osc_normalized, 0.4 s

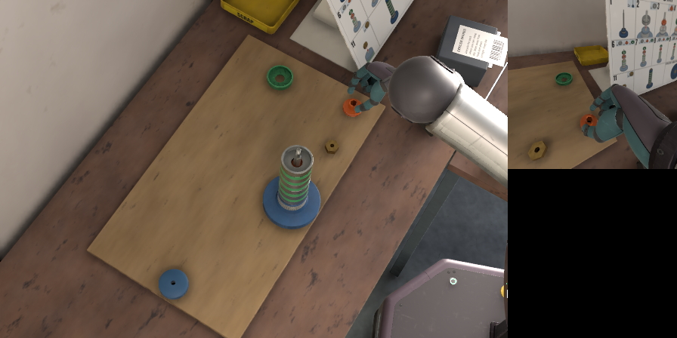R 449 -348 57, 45 23 -86, 46 -89 0, 19, tips 15 23 125, 15 70 126, 7 43 74, -10 40 66, -22 39 60. Camera 515 514 1500, 7 -41 -91, -98 -20 1

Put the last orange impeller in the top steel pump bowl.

[0.004, -0.002, -0.047, 0.000, 0.001, 0.160, 0.80, 0.001, 0.039, -0.002, 0.001, -0.038, 0.000, 0.000, 0.000, 0.000, 0.000, 0.000, 0.000, 0.000, 0.000, 0.000]
